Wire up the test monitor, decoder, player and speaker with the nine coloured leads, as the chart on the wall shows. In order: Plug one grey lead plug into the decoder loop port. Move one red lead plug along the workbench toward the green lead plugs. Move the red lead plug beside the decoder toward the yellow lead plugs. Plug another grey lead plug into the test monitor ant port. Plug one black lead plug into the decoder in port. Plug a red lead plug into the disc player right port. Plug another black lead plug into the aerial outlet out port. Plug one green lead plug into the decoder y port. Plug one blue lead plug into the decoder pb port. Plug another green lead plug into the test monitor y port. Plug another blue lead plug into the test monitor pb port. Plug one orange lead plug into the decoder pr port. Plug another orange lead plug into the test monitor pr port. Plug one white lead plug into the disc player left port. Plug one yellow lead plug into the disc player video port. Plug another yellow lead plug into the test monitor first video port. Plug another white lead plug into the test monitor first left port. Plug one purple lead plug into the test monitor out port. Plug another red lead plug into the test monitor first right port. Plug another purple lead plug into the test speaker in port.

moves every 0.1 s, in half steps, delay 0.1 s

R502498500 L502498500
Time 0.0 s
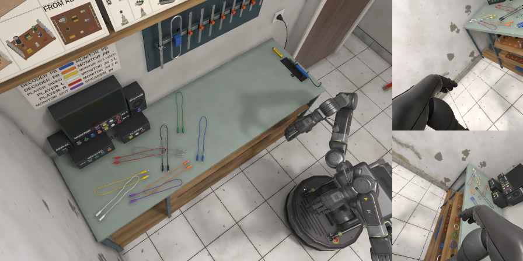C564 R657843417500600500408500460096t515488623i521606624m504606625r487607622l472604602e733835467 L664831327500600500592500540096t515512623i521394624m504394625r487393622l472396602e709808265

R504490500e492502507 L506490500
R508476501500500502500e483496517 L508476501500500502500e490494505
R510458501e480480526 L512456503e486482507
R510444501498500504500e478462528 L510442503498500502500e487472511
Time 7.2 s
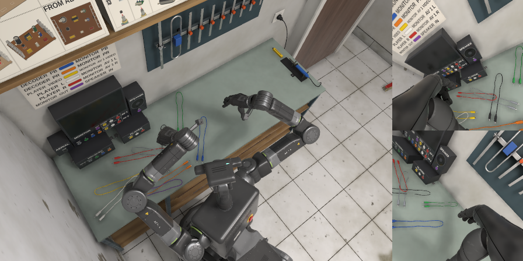C564 R569815434500600500423500564096t515488623i521606624m504606625r487607622l472604602e652808404 L491804387500600500577500436072t515512623i515395624m506456579r489460574l479462575e459788320

Lr500499497l500500494
Lm500500499r500500498l501500498
Lr500500499l501500498
Ll501500498
R496496496500498500500t500503501i500497501m500497500r500497500l500498501 L496502498t500497501i500509502l500499498
R483488493500494500500t500508501i500492501m500491500r500491500l500494503 L480516499502504498500t500491502i500514502e483506483
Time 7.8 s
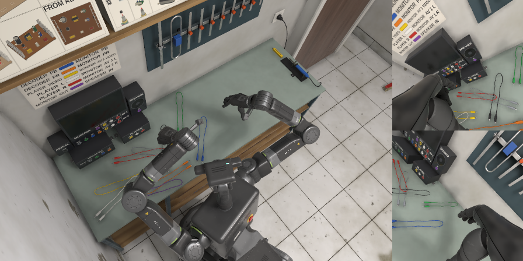C564 R569815434500600500423500564096t515488623i521606624m504606625r487607622l472604602e652808404 L491804387500600500577500436072t515512623i515395624m506456575r490460566l479462560e459788320

R465476489500486500500t500512501i500489501m500488500r500488500l500492504 L460534503504510494500t500489501i500514500e465512464
R441462484500476500500t500512500i500488500m500488500r500488500 L432556505505516490500t500488500i500505500e443526440
R420450480500468500500t500511500i500489500m500488500r500488500l501495502 L412574506507522485500t500494499i500501500e431552437
R406442475500462500500t500512500i500489500m500488500r500488500l501493503 L400586505507524483500t500490501i501512499m500500498r500500499l500500499
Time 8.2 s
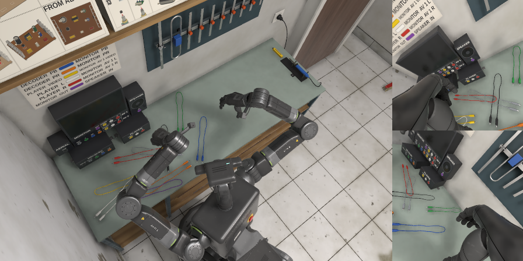C564 R561810432500600500416500555075t515502624i521592626m504592625r488592622l472596606e648803407 L482812389504600502572498430051t515499624i515409625m506456575r490460566l479461559e453791314

R400436471500458500500t500514500i500489500m500488500r500488500l500488503 L396592504507526481500t500498500i500502499m500501500r500500499l500500501
R402438471500458502500t500512500i500489500m500488500r500488500l500485502 L396594504507526481500t500493500i500504501l500501500
R412442474500462502500t500510500i500488500m500488500r500488500l500487500 L396594504507524483500t498502498i500494499m500500501r500500501l500500501e452610449
R432454479500470502500t500509500i500488500m500488500r500488500l500490499 L398594502507524483500t498502499i500497499
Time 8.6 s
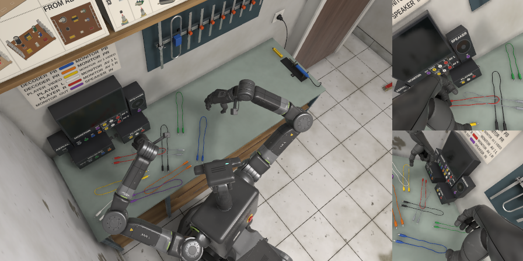C564 R542799428501600500405501530046t515517624i521577626m504577625r488577622l473581610e635785409 L463830390517598504558493419042t515492624i515414625m506457574r490460565l478461559e440808302

R453464483500478502500t500509500i500488500m500488500r500489500l500489500 L398594500505524482500t499504499
R475480488500488502500t500510500i500494500m500495500r500495500l500493500 L400594499505524482500t501502500
R491490493500494502500t500499500r500496500l500494500 L402596497503524484500
Rt501510497i500492498m500496499l500496500 L403600495503522484500
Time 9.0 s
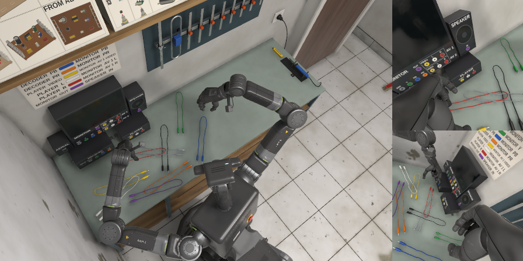C564 R533794425501600500401501517023t515527625i521565626m504565625r488566622l472569609e626777409 L443849391530595503543489410047t514496623i515411624m506456574r490460566l478461560e434827295

Rt500502500i500498500m500498500l500498500 L405602495501522484500
Rt501508498i500496499m500498499l500499500 L415598496501520486500
Rt501515496i500493498m500496499 L428592497501518488500
Rt500499500i500501500m500499500 L439590494501514490500
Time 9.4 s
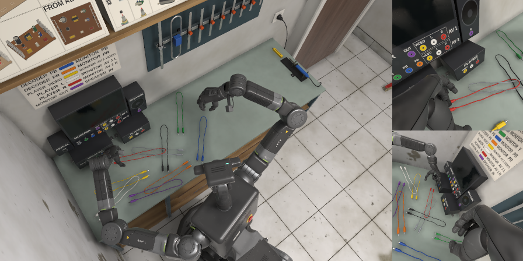C564 R533794425500600500401500517014t516533623i521561625m504563625r488564622l472566609e626778409 L426868390540592498528486405048t515496624i515411624m506456574r490460566l478461560e435839295

Rt499494502i500504501m500501501 L456584495499510492500e512526529
L470572496500506496500
L484554497
Ri500501500 L494528496
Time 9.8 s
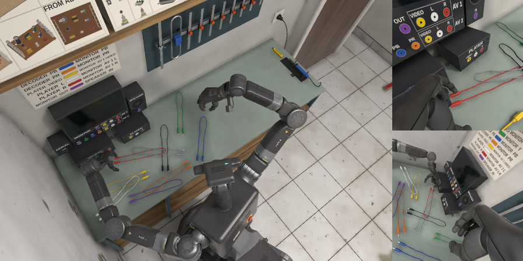C564 R533794425500600500401500517017t515531624i521562625m504563625r488564622l472566609e626778409 L418884390545589495521484404048t515496624i515411624m506456574r490460566l478461560e437845300

hold
L500498498
hold
L502500498500502500500
R500498498
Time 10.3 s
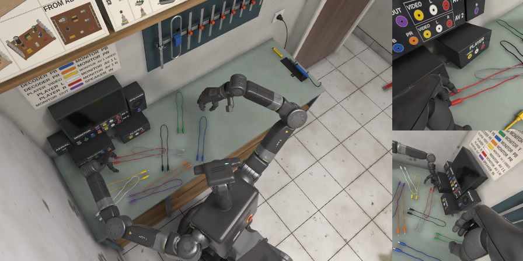C564 R533794425500600500401500517018t515530624i521563625m504563625r488564622l472566609e626778409 L417886390544590495521484404048t515496624i515411624m506456574r490460566l478461560e437847301

hold
R502494498
hold
R502496496 L500496498
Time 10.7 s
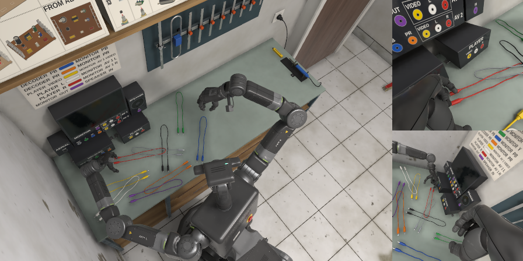C564 R533793425500600500401500517018t515530624i521563625m504563625r488564622l472566609e626778409 L417887389544589495520484403048t515496624i515411624m506456574r490460566l478461560e438847301

R500498496
hold
hold
L502508498500498500500
L504524498502496500500
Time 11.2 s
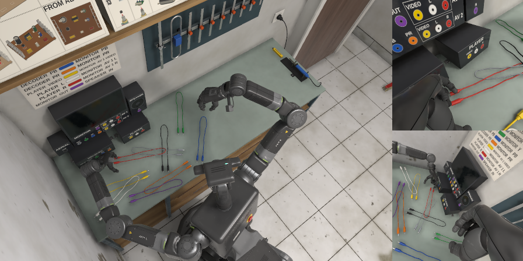C564 R533793425500600500401500517018t515530624i521563625m504563625r488564622l472566609e626777409 L417887390544589495520484403048t515496624i515411624m506456574r490460566l478461560e438847301

L504536496
L502536496
L503526492500498500500
L509516481
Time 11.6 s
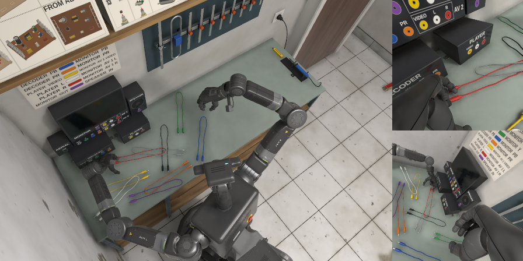C564 R533793425500600500401500517018t515530624i521563625m504563625r488564622l472566609e626777409 L417893389545589496522485404048t515496624i515411624m506456574r490460566l478461560e438850300

L512508469
L515504461
L517500457
L517498457
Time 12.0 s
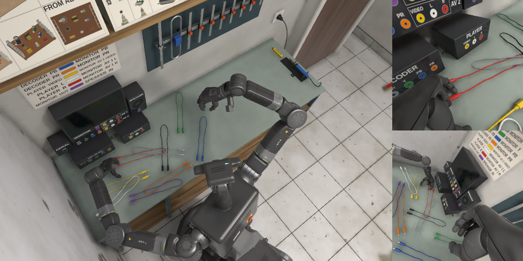C564 R533793425500600500401500517018t515530624i521563625m504563625r488564622l472566609e626777409 L420895383544590496523485404048t515496624i515411624m506456574r490460566l478461560e437853291

L517496457
L515496461e495498454
L512482469
L505458484
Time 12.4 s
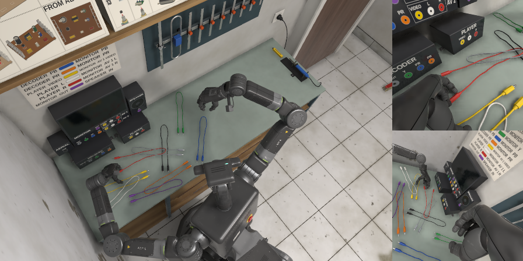C564 R533793425500600500401500517018t515530624i521563625m504563625r488564622l472566609e626778409 L423895376544590496523485404048t515496624i515411624m506456574r490460566l478461560e436854283

L502436496
L502426500
L502440500
L500468498
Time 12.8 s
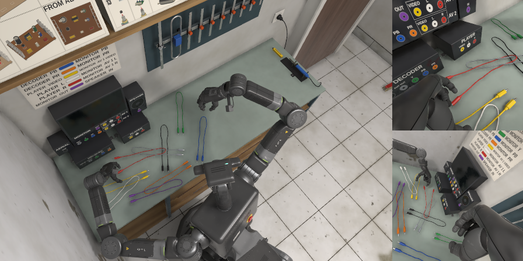C564 R533793425500600500401500517018t515530624i521563625m504563625r488564622l472566609e626777409 L423883375545589496523485404048t515496624i515411624m506456574r490460566l478461560e434850281

hold
L500498498
hold
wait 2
L502496498
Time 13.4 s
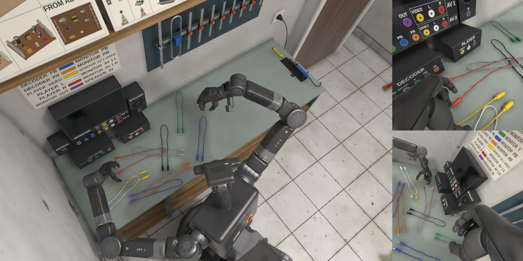C564 R533793425500600500401500517018t515530624i521563625m504563625r488564622l472566609e626777409 L423881375545589496523485404048t515496624i515411624m506456574r490460566l478461560e434848282

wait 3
L519496507502502500500
L541494515504504500500
L570492529506506500500
L591492537506506500500e503504512
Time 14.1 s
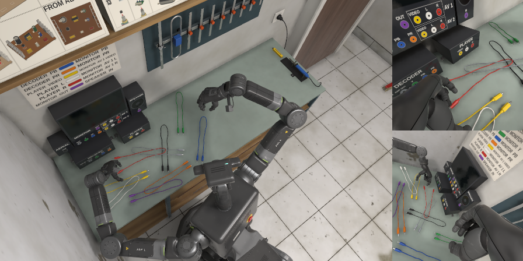C564 R533793425500600500401500517018t515530624i521563625m504563625r488564622l472566609e626777409 L427881376545589497522486403048t515496624i515411624m506456574r490460566l478461560e434849282

L610490546508508497500
L620488549508510497500
L624492549508510495500
L626494551510510495500
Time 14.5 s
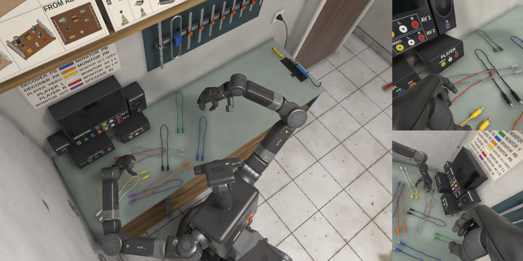C564 R533793425500600500401500517018t515530624i521563625m504563625r488564622l472566609e626777409 L446879385545589498516490402048t515496624i515411624m506456574r490460566l478461560e435850285

L624498551510510495500e512514549
L624502549510510497500
L616506546508508497500
L605514540508508497500
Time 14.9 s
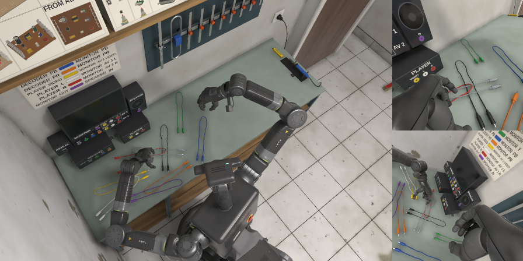C564 R533793425500600500401500517018t515530624i521563625m504563625r488564622l472566609e626777409 L470879395547588500509495401048t515496624i515411624m506456574r490460566l478461560e437853295

L591526535506506496500
L576536528506506498500
L554540520504504498500
L529538510
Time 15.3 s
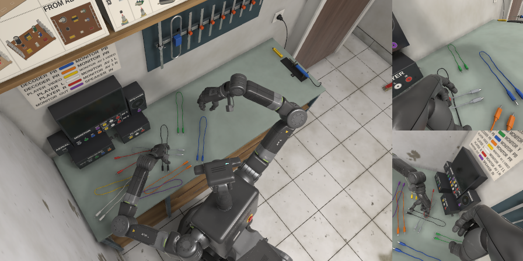C564 R533793425500600500401500517018t515530624i521563625m504563625r488564622l472566609e626777409 L489884403549587501505499400048t515496624i515411624m506456574r490460566l478461560e442858304

L510524503502500500500
hold
hold
L500498496
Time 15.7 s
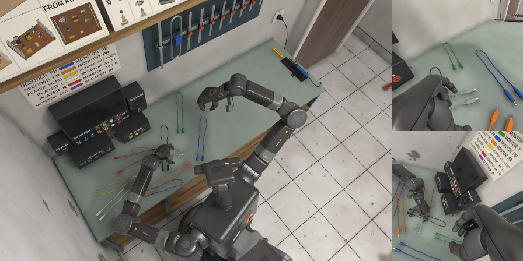C564 R533793425500600500401500517018t515530624i521563625m504563625r488564622l472566609e626777409 L493889404550587502504500400048t515496624i515411624m506456574r490460566l478461560e444861306

hold
L510500495494500498500
L528504494486502499500
L540510493480502499500e509484535
L542514493478502500500
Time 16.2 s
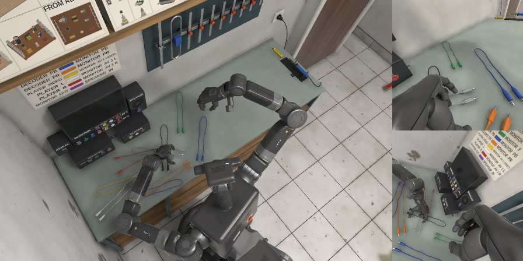C564 R533793425500600500401500517018t515530624i521563625m504563625r488564622l472566609e626777409 L495890404550587498503496400048t515496624i515411624m506456574r490460566l478461560e444861307

L530518494484500499500
L516522499492500499500
L503520508
L499510520
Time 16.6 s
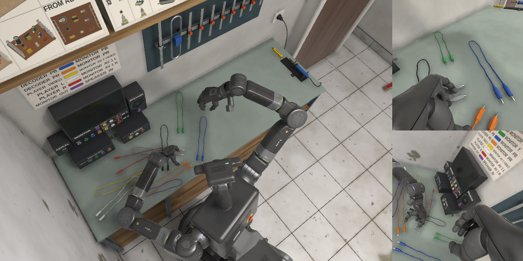C564 R533793425500600500401500517018t515530624i521563625m504563625r488564622l472566609e626777409 L501894403550586488503485401048t515496624i515411624m506456574r490460566l478461560e446860312

L500500528
L500496530
L500498524t501497496i500506492
L499500512504500500500t501492489i501511484
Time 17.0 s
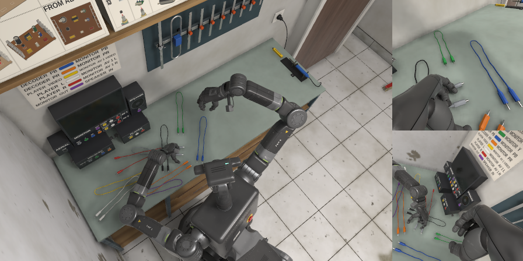C564 R533793425500600500401500517018t515530624i521563625m504563625r488564622l472566609e626777409 L501895408551585488503484401048t515496624i515411624m506456574r490460566l478461560e449860316

L500502500506500500500t501489484i501511485
L500504496508500501500t500489487i501509492
L500504496508500501500t501489493i501510498
L502504496508500499500t501490498i501512500
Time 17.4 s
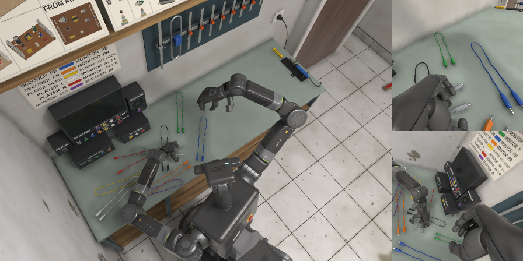C564 R533793425500600500401500517018t515530624i521563625m504563625r488564622l472566609e626777409 L501896409550586490502488401029t516484609i516424608m506456574r490460566l478461560e449861316

L502504496506500500500t501489499i500505500
L500504496506500500500i501505500
L500506496506500502500
L500504496508500499500t500506500i501505499m500500499r500500499l501500499
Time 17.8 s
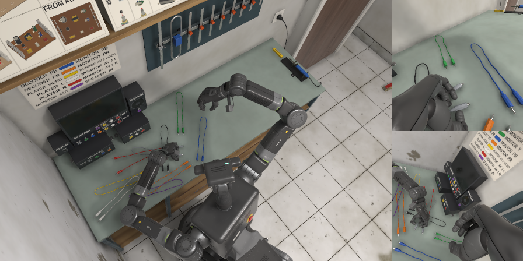C564 R533793425500600500401500517018t515530624i521563625m504563625r488564622l472566609e626777409 L501898409550586495502492400010t517471606i518435608m506456574r490460566l478461560e449863314

L500504496508500499500t500504500i500501500m500500499l501500500
L500504498508500499500t500499500m500500501
L500504498506500502500t500496499i500503499m500500499l500500499
L502504496506500502500t500499500i500499500m500500501l500501500
